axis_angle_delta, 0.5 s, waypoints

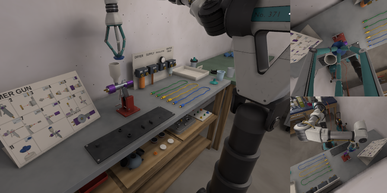R 269 -608 349, -4 1 -100, -78 62 4, 12, tips 0 -11 198, 11 7 199, -11 7 199. Base. Camera 529 217 530, -40 -79 -46, -89 46 -2

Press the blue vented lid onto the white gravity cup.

position: 4.6 5.4 0.2; rotation: 0.05 0.00 1.00 32.4; gripper: 1.7; thumb: 0.0 1.8 -0.7; index: -2.7 -1.5 -1.3; middle: 2.7 -1.6 -1.3
base: 0.0 0.0 0.0
